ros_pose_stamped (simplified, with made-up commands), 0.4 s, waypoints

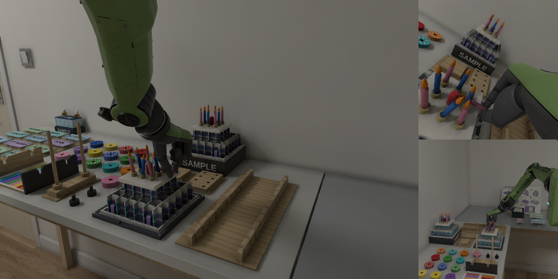R 444 -402 105, 13 4 -99, 98 -12 13, 0, tips 15 37 124, 16 56 126, 7 44 68, -10 41 60. Base. Camera -85 -731 367, 87 39 -29, 41 -91 0
pose: {position: {x: 0.4443, y: -0.4022, z: 0.1046}, orientation: {x: 0.746, y: 0.662, z: 0.062, w: 0.031}}
gripper: {position: 0.0000}
thumb: {thumb_x: 0.0150, thumb_y: 0.0373, thumb_z: 0.1242}
index: {index_x: 0.0160, index_y: 0.0560, index_z: 0.1258}
middle: {middle_x: 0.0066, middle_y: 0.0438, middle_z: 0.0679}
ring: {ring_x: -0.0099, ring_y: 0.0409, ring_z: 0.0603}
base: {forward: 0.0000, left: 0.0000, turn_left: 0.000}

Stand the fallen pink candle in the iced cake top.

pose: {position: {x: 0.4436, y: -0.4016, z: 0.1107}, orientation: {x: 0.746, y: 0.662, z: 0.061, w: 0.031}}
thumb: {thumb_x: 0.0157, thumb_y: 0.0438, thumb_z: 0.1222}
index: {index_x: 0.0170, index_y: 0.0494, index_z: 0.1237}
middle: {middle_x: 0.0066, middle_y: 0.0437, middle_z: 0.0667}
ring: {ring_x: -0.0099, ring_y: 0.0416, ring_z: 0.0596}
